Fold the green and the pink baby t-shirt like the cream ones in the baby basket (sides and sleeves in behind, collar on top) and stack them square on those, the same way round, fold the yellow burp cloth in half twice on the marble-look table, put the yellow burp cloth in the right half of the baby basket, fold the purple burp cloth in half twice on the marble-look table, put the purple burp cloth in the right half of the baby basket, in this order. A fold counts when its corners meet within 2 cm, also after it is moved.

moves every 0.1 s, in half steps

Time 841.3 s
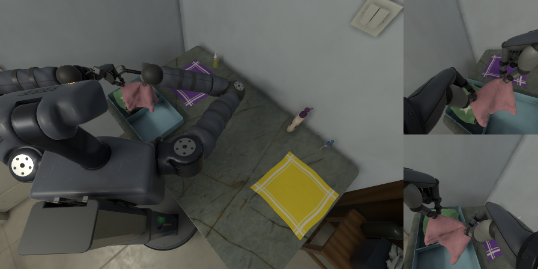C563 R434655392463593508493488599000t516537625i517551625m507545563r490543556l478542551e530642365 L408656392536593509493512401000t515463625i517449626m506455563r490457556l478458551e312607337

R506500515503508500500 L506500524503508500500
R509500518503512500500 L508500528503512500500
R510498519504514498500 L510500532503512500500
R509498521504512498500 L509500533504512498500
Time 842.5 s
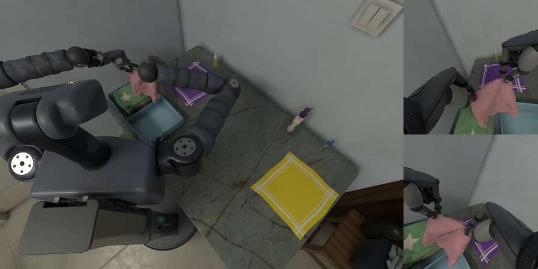C563 R439655406470592526521480596000t516537625i517551625m507545563r490543556l478542551e526642368 L415656413539592504466518408000t515463625i517449626m506455563r490457556l478458551e319609345

R506500521504512501500 L510500532504512498500
R505500519503512500500 L510498532506512500500
R505500519504512498500 L509500533504514501500
R505500522504514498500 L507500535504514498500
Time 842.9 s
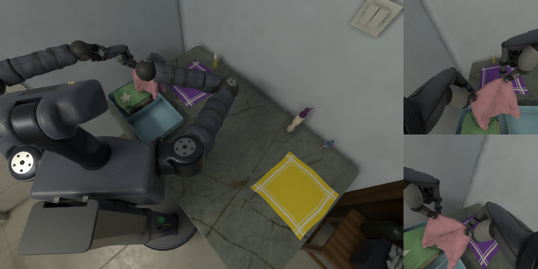C563 R441655411473591531530477593000t516537625i517551625m507545563r490543556l478542551e524642369 L417656420539592503457521412000t515463625i517449626m506455563r490457556l478458551e322611349

R505500522504514498500 L509500533503512497500
R502500523504514498500 L509500533504512498500
R502500523504512498500e486494507 L509500536504512498500
R503500524504512498500e486490507 L509502536504512498500
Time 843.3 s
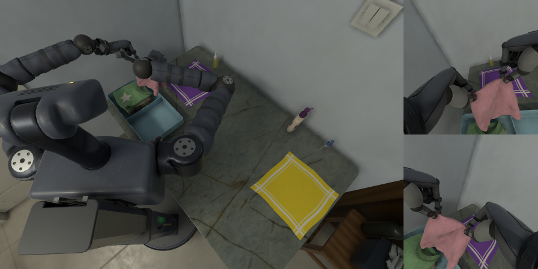C563 R441656416478591536539474589000t516537625i517551625m507545563r490543556l478542551e520641370 L419656428541591502449524417000t515463625i517449626m506455563r490457556l478458551e326616354

R502500523504514498500 L509502536505514497500
R501502524503514497500 L507502535505514497500
R501502524503514497500 L507502535503512497500
R501502524504512498500 L509504536503512497500e532524524
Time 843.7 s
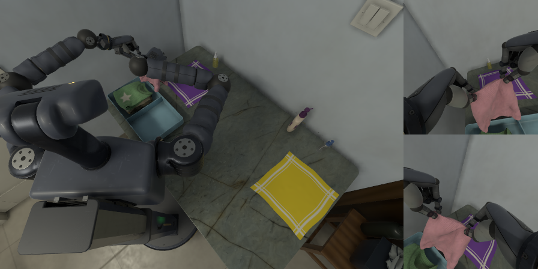C563 R442656422483590540547472583000t516537625i517551625m507545563r490543556l478542551e516640372 L420657436543590499442527423000t515463625i517449626m506455563r490457556l478458551e331623359

R501502524504512498500 L510504535504514498500
R502504523504514498500 L509502533506514500500
R500504521504514498500 L509504533504512498500
R500504521504512498500 L507504532504512498500
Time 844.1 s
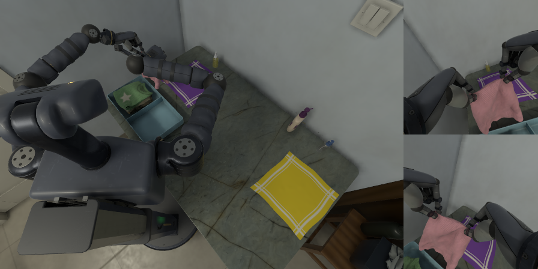C563 R442657427489589544555469577000t516537625i517551625m507545563r490543556l478542551e512640373 L422658443544590497435530431000t515463625i517449626m506455563r490457556l478458551e339629364

R500504521504512498500 L507504529504512498500
R500504518503514497500 L508504528504512498500
R500506516503514497500 L508506525504512498500
R501510514504510498500 L506510524503510497500
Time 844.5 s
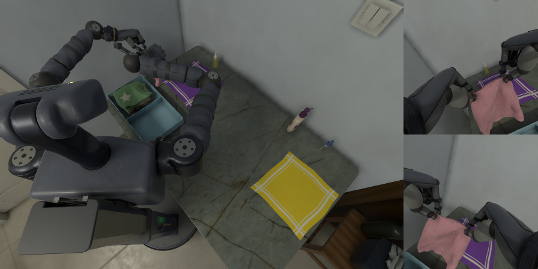C563 R443658431495588547562466571000t516537625i517551625m507545563r490543556l478542551e507640375 L424659449545589496429533438000t515463625i517449626m506455563r490457556l478458551e348633368

R501516514504508498500 L506514521503508497500
R501522514501508498500 L509522518501508498500
R501530511501508498500 L507530516503506500500
R501530511501506498500e492508501 L506530515504506498500
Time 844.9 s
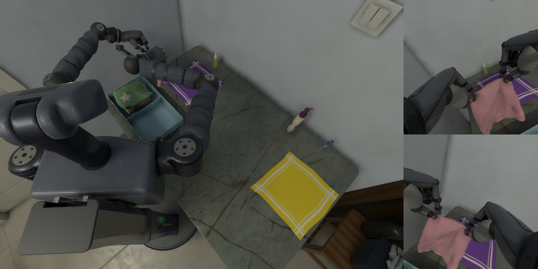C563 R443664434499588548565464567000t516537625i517551625m507545563r490543556l478542551e505643375 L426664453546588495426535443000t515463625i517449626m506455563r490457556l478458551e357636370

R501528508501504498500e494506500 L504528511501506498500
R500520506501504498500 L504522508501504498500
R500514503501504498500 L503514505
R500506500 L500506503500502500500
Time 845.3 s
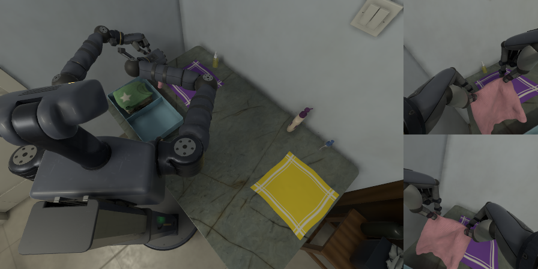C563 R443668436501587549567463564000t516537625i517551625m507545563r490543556l478542551e503644375 L426669455547588494425536445000t515463625i517449626m506455563r490457556l478458551e364638371

L500500500
hold
hold
hold
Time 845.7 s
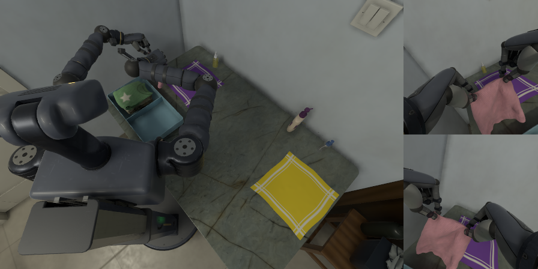C563 R443668436501587549567463564000t516537625i517551625m507545563r490543556l478542551e503644375 L426669455547588493424536446000t515463625i517449626m506455563r490457556l478458551e365638371

hold
hold
hold
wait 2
R497502497 L497502497
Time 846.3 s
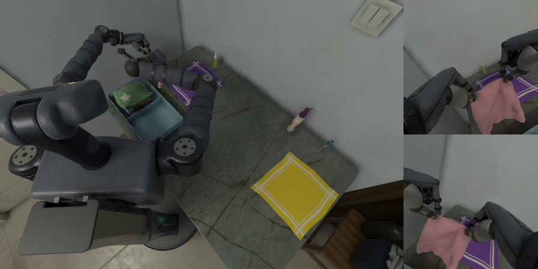C563 R443668436501587549567463565000t516537625i517551625m507545563r490543556l478542551e503644375 L426668455547588493424536446000t515463625i517449626m506455563r490457556l478458551e365638371

R495504493 L494504495
R491506489 L489506491
R488508487501500498500 L488508487501500498500
R484512484 L484512484
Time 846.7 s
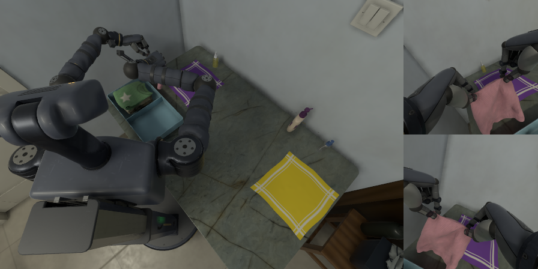C563 R441669434501587549567462564000t516537625i517551625m507545563r490543556l478542551e502645375 L424670453547588494425537446000t515463625i517449626m506455563r490457556l478458551e360640370

R480512483 L481512482501500498500
R480510483501500498500 L481510482501500498500e456508487
R481510482 L480512483
R481510482 L481510482
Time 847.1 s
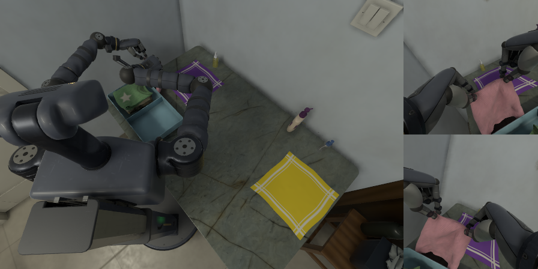C563 R437672430502587550566461564000t516537625i517551625m507545563r490543556l478542551e498648375 L420672450548588495425538446000t515463625i517449626m506455563r490457556l478458551e351642368

R483510483 L481510482
R480510483 L480508483
R479510482e483498501 L479510482
R479510482e485480506 L480510480
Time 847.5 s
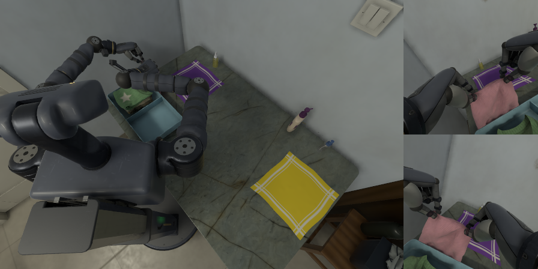C563 R433674426502587550566461564000t516537625i517551625m507545563r490543556l478542551e495649375 L416675446548588495425538446000t515463625i517449626m506455563r490457556l478458551e344644365

R480508483e484470507 L479508482
R481508482e484466507 L480508483
R481506482e479466506 L481508482
R479506482e478470505 L480508480
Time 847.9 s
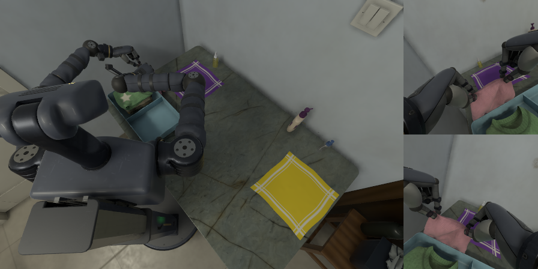C563 R428676422502586550566461564000t516537625i517551625m507545563r490543556l478542551e490642377 L411677442548588495425538446000t515463625i517449626m506455563r490457556l478458551e337646361

R479506482e479474503 L479506482
R479506482e477478502 L480506483
R481506482e476484501 L480506483
R481506482e479484500 L481508482
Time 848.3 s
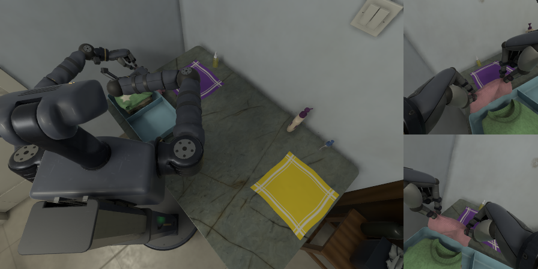C563 R424678418502586550566461564000t516537625i517551625m507545563r490543556l478542551e485637377 L407678438548588495425538446000t515463625i517449626m506455563r490457556l478458551e332647358

R480506483e474484499 L480506480
R479506482e474484499 L479506482
R480506480e477484499 L479506482
R480506480e473484498 L480508480
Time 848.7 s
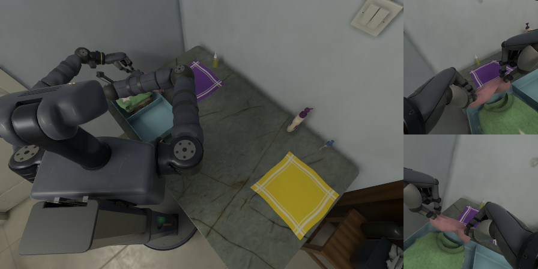C563 R419680414502586550566461564000t516537625i517551625m507545563r490543556l478542551e480633377 L402680434548588495425538446000t515463625i517449626m506455563r490457556l478458551e327648354

R479506482e471486497 L480504483
R479506482e474490497 L481506482
R481508482e476492498 L480508480
R481508482e477494496 L479508482
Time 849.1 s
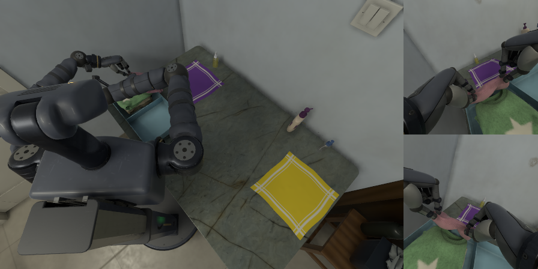C563 R415681410502586550566461564000t516537625i517551625m507545563r490543556l478542551e474631376 L398681430548588495425538446000t515463625i517449626m506455563r490457556l478458551e322648350

R479508482e473496495 L480506483
R479506482e475496495 L480506483
R479508482 L480508480
R481508482 L481508482
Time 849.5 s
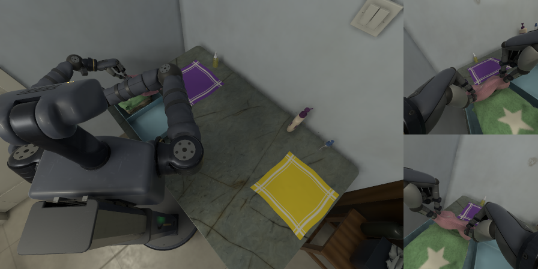C563 R410683406502586550566461564000t516537625i517551625m507545563r490543556l478542551e468631375 L393683426548588495425538446000t515463625i517449626m506455563r490457556l478458551e318649346

R481508482 L480508483
R482506485 L482508485
R485506487e475482492 L485506487e492502494
R489504488e481484495 L489504488e489502488
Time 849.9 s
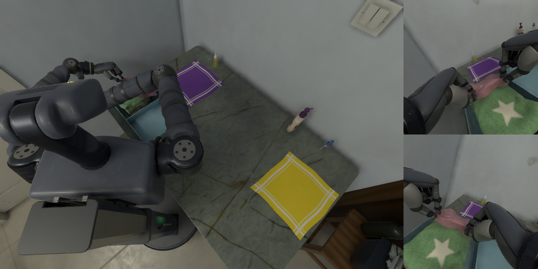C563 R406685403502587550566461564000t516537625i517551625m507545563r490543556l478542551e463630374 L389685422548587495425538446000t515463625i517449626m506455563r490457556l478458551e315650342

R492502494e490494497 L492502491e491500492
R497502497
L500500500
hold
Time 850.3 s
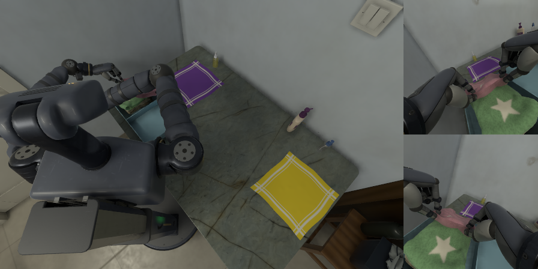C563 R405685402502586550566461564000t516537625i517551625m507545563r490543556l478542551e462629373 L388685421548588495425538446000t515463625i517449626m506455563r490457556l478458551e314650341

hold
hold
hold
R497500497 L498500499
R495500493 L495500496
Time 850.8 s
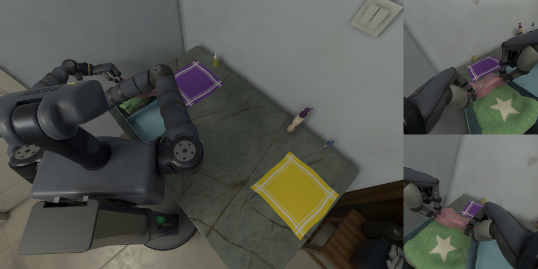C563 R405685402502587550566461564000t516537625i517551625m507545563r490543556l478542551e461629373 L388685421548588495425538446000t515463625i517449626m506455563r490457556l478458551e314650341

R492502491499500502500 L492502491
R488502490 L489502488499500502500
R486504488499500502500e484498494 L486504488
R486506486e482494493 L486506488499500502500
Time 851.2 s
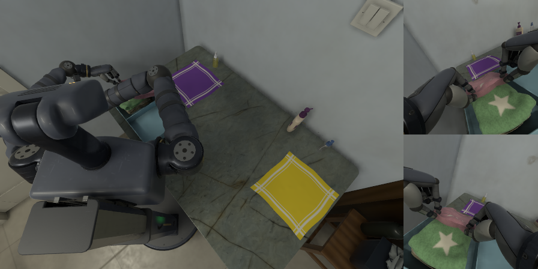C563 R402686399501587549567463565000t516537625i517551625m507545563r490543556l478542551e459629372 L385686419547588494425537445000t515463625i517449626m506455563r490457556l478458551e312649339

R486506486500500503500 L486508486
R486506488 L486508486499500502500
R486506488497500503500 L488506487499500502500
R486508486 L486508488499500502500
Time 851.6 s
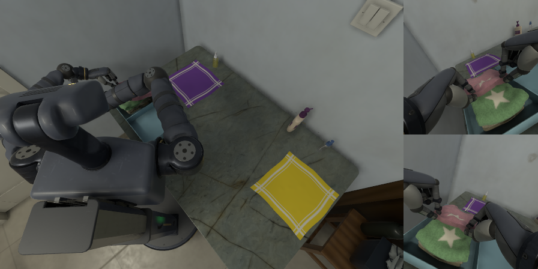C563 R399687396500588548567464565000t516537625i517551625m507545563r490543556l478542551e456630371 L382688416546588493424536445000t515463625i517449626m506455563r490457556l478458551e310650336

R488510487499500502500 L486508488497500503500
R486510488499500502500 L488510487
R486510488497500503500 L489512488499500502500
R488512490 L488512490499500502500
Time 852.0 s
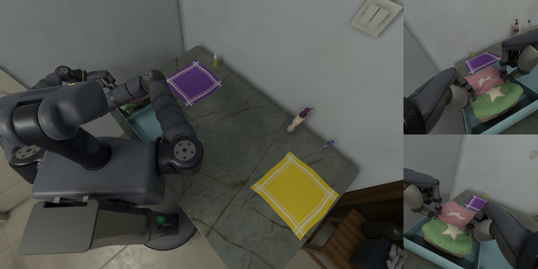C563 R396690394498588547568466565000t516537625i517551625m507545563r490543556l478542551e453633370 L379690413545589492424534444000t515463625i517449626m506455563r490457556l478458551e308650334

R489512491499500502500 L488510490497502503500
R492510491499500502500 L489510491
R494508492 L494508495499500502500
R495506496 L495506496
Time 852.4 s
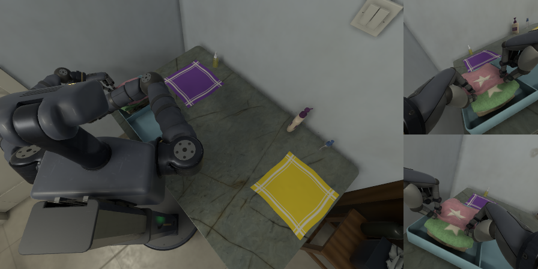C563 R394692392498588547568467566000t516537625i517551625m507545563r490543556l478542551e452635369 L377692412544589491423532445000t515463625i517449626m506455563r490457556l478458551e307650332

hold
R500500500499500502500
hold
hold
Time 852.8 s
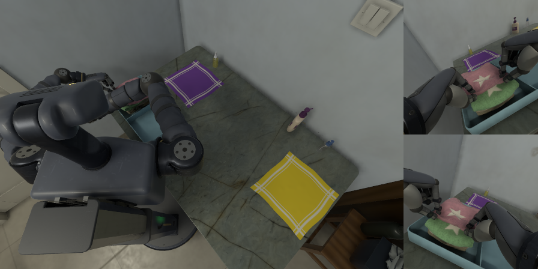C563 R394692392497589546568468566000t516537625i517551625m507545563r490543556l478542551e452635369 L377693412544589491423532444000t515463625i517449626m506455563r490457556l478458551e307650332

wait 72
R500500497
R500502497499500502500 L500500497499500502500
R500502497497500503500 L500502497497500503500
R500502497497500503500 L498502496497500503500
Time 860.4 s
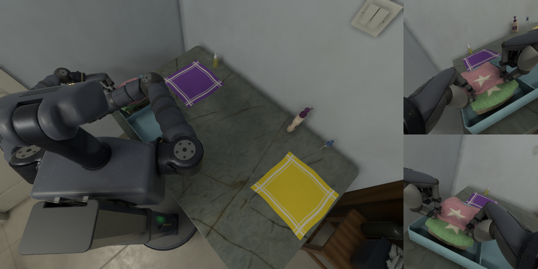C563 R394693392496589545569470566000t516537625i517551625m507545563r490543556l478542551e452635369 L377693411543590490423530444000t515463625i517449626m506455563r490457556l478458551e307650332

R498502496497500503500 L498502496496500505500
R498502496497500503500e504512501 L498502496
R500502497497500503500 L501502496497500503500
R500502497
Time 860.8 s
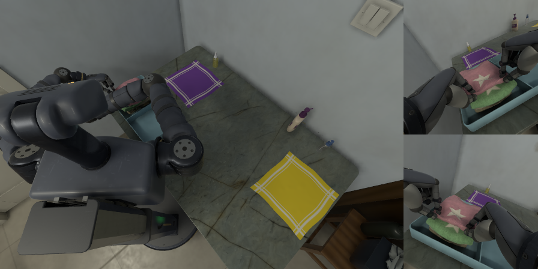C563 R393693391494590543569472567000t516537625i517551625m507545563r490543556l478542551e453637369 L376694410540591488422527443000t515463625i517449626m506455563r490457556l478458551e307649332

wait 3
L500500500
Rt502526489i505476488 Lt502476490
Rt501515494i502488495m500499503r500499502l500500501 Lt501487495i502512495m500501502r500501502l500501501
Rt500493499i500511501m500498507r500499503l501498503 Lt500508499i499489500m500501506r500501504l501502505
